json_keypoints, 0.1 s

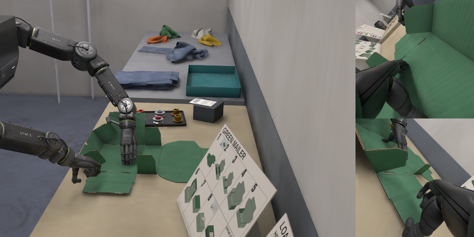R 430 -255 35, 15 7 -99, 89 43 17, 29, tips 13 11 90, 13 68 91, 6 36 62, -8 34 56, -17 33 50. L 536 -9 -3, 1 -2 -100, -6 100 -2, 81, tips 13 32 88, 18 -110 89, 3 -112 90, -10 -111 87, -26 -104 71. Base. Camera 677 -1642 787, 4 93 -36, 100 -3 2
{"right": {"points": [411.7, -263.8, 153.6, 408.2, -265.5, 31.2, 451.5, -244.6, 39.4], "thumb": [13.0, 10.9, 90.5], "index": [13.3, 68.2, 91.1], "middle": [5.6, 36.3, 61.9], "ring": [-8.3, 33.6, 55.9], "little": [-17.5, 32.6, 50.1]}, "left": {"points": [534.4, -6.4, 116.5, 533.2, 41.2, -4.6, 539.0, -59.2, -2.3], "thumb": [13.2, 31.6, 88.1], "index": [18.2, -110.3, 89.3], "middle": [3.0, -111.6, 89.7], "ring": [-10.2, -111.3, 87.2], "little": [-25.6, -104.4, 70.8]}, "base": [0.0, 0.0, 0.000]}

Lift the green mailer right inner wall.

{"right": {"points": [416.1, -265.5, 123.2, 410.3, -268.7, 1.0, 453.7, -247.9, 8.0], "thumb": [13.1, 10.6, 90.3], "index": [13.3, 68.3, 91.1], "middle": [5.6, 36.3, 62.0], "ring": [-8.4, 33.6, 56.1], "little": [-17.2, 32.6, 50.1]}, "left": {"points": [531.9, -6.3, 101.3, 529.7, 44.0, -18.7, 534.1, -56.5, -18.7], "thumb": [13.1, 20.7, 95.4], "index": [18.2, -110.1, 89.4], "middle": [7.5, -85.7, 99.7], "little": [-26.0, -105.1, 70.3]}, "base": [0.1, 0.0, 0.000]}
